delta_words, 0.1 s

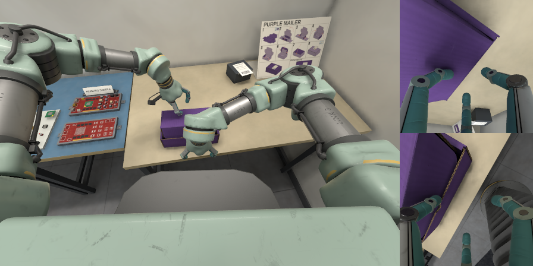R -6 543 273, -2 97 24, 9 24 -97, 105, tips 0 -60 147, 52 30 146, -52 30 146. L -92 515 475, 21 97 14, -89 13 43, 61, tips 0 40 147, 29 -19 145, -34 -20 147. Base. Head -2 57. Camera 630, 0 84 54, 100 0 0

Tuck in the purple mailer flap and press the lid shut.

R near 1 open 3t500495500i500500500m500500500 L left 1 down 9 near 2 tipaway 0 open 7t500501500i511496503m500500500 B500500500
